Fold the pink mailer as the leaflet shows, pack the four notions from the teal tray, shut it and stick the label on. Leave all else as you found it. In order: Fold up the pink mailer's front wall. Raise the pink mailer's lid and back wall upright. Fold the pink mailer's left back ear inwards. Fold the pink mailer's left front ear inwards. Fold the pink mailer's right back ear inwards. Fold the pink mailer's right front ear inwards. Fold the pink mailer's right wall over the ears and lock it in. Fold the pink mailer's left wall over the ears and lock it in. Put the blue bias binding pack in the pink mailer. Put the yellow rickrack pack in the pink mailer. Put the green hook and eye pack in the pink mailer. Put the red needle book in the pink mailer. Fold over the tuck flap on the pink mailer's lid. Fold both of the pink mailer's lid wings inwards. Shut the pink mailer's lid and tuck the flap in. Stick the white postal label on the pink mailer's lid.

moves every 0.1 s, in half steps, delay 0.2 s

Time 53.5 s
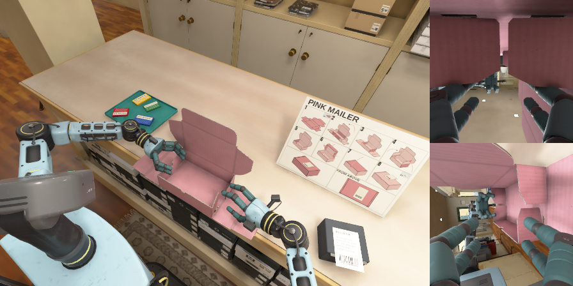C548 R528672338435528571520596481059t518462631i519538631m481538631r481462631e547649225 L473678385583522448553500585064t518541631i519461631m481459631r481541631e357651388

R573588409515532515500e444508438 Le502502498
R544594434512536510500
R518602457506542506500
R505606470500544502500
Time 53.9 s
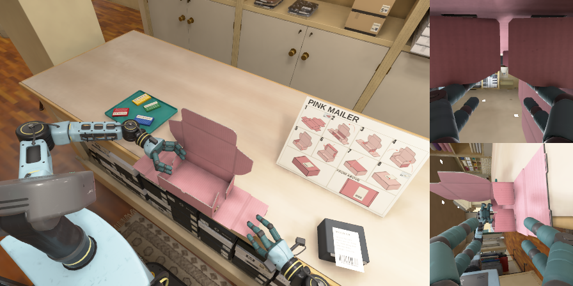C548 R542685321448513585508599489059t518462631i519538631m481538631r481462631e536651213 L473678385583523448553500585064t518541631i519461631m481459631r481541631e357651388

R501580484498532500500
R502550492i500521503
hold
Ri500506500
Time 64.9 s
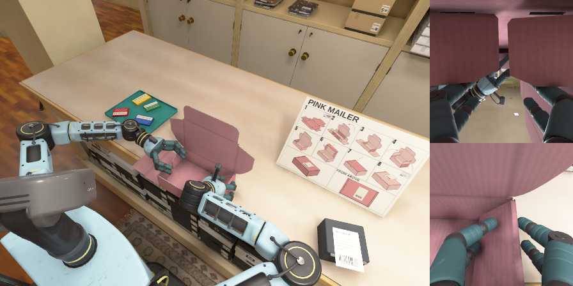C548 R518686365545569557583490446024t518489631i519529631m481537631r481462631e553644286 L473677385583521448553499585068t518543631i519459631m481459631r481541631e357651388

Rt500505500i500499500
R502506496t500506497i500487497m500488499r500513499
R504508496494500494500t500517490i500468488m500468492r500533492
R504512496492500490500t500525481i500453474m500454480r500547481
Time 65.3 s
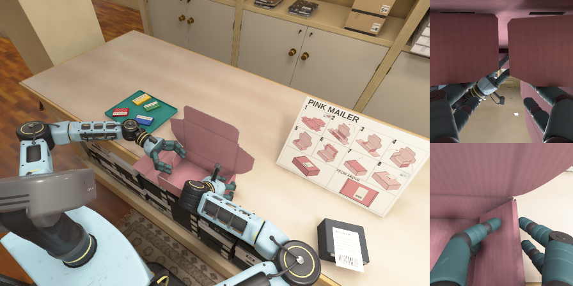C548 R518686365545569557583490446020t518493632i519530631m481536631r481462631e553644286 L473677385583521448553499585068t518543631i519459631m481459631r481541631e356651388

R502512496492500488500t500524482i500454473m500461480r500539482
R502510496494500492500t500527482i500458474m500470483r500526485
R504508494494500494500t500526484i500462477m500475487r500517491
Ri500461476
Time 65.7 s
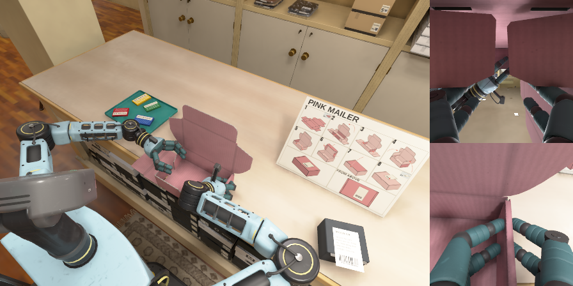C548 R519686365549568555583483446002t519499627i519517628m481514627r481494623e552643289 L473677385583521448553499585068t518543631i519459631m481459631r481541631e357651388

R508510492496500498500t500524484m500475486r500517490
R510510492496502498500
Ri500460474r500518489
hold
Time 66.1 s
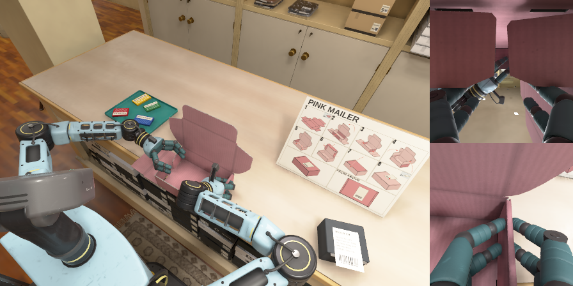C548 R519686364551567554582480447002t519500628i519518629m481514627r481495623e552643289 L472677385583521448553499585068t518543631i519459631m481459631r481541631e357651388

hold
hold
hold
Rr500519488
hold
hold
hold
hold
Rt499523485r500519487
hold
hold
hold
Rm500475486r500520486
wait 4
R508518494506500512500t500519490i500466481m501482492r500514491
R510524492515500525500t500514493i501472486m501489496r500509494
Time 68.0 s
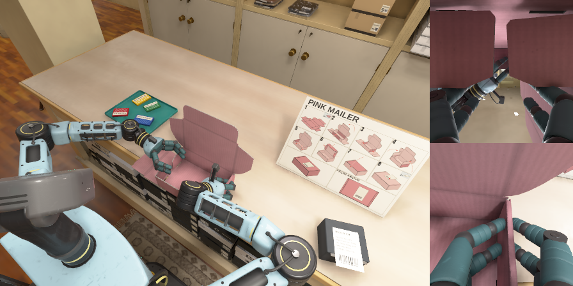C548 R519686364552567553582479446002t519500628i519518629m481514627r481495623e552643289 L472677385583521448553499585068t518543631i519459631m481459631r481541631e357651388

R512530490519500529500t499512495i501476490m501493498r501505497
R512538490517500525500t500514492i500479491m500490495r500497502
R512542492509500516500t499513493i500482493m500491496r500495503
R510544494506500508500t499513494i500485494m500493497r500494504
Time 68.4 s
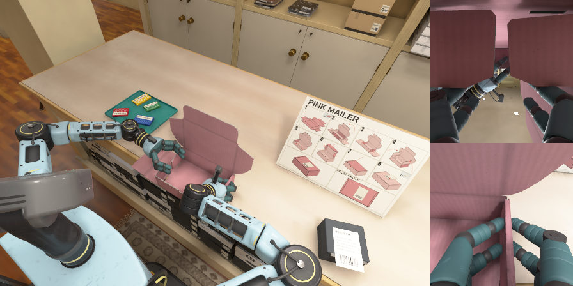C548 R519687364544566561584494446003t519498630i519517629m481516628r481495623e555646281 L472677385583521448553499585068t518543631i519459631m481459631r481541631e357651388

R508538496504502504500i500487495m500495498r500495502
R508534496502502502500t498514494i500489496m500497499r500496502
R508534496502502500500r500497501
R508532494504502498500t499513494i500489496m500497499r500497501e500506500
